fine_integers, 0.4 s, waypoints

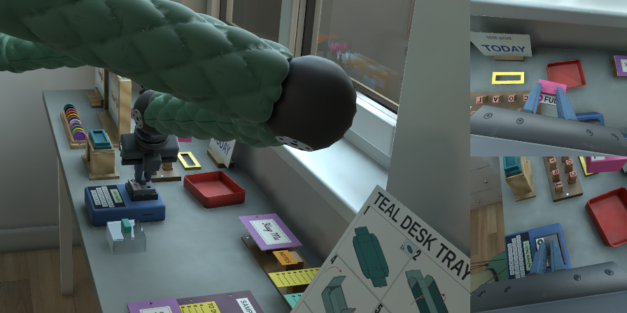R 559 24 81, 14 52 -84, 97 -25 0, 9. L 702 121 149, 47 -25 -85, -47 -88 1, 29. Camera -55 -1203 661, 53 77 -36, 84 -54 7
55897,2383,8112,-21530,-16667,-6316,876,70217,12124,14882,28097,-6944,8023,2888

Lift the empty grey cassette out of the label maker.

57510,2375,13123,-22214,-15960,-6502,0,64805,14361,12860,28654,-5537,8164,0
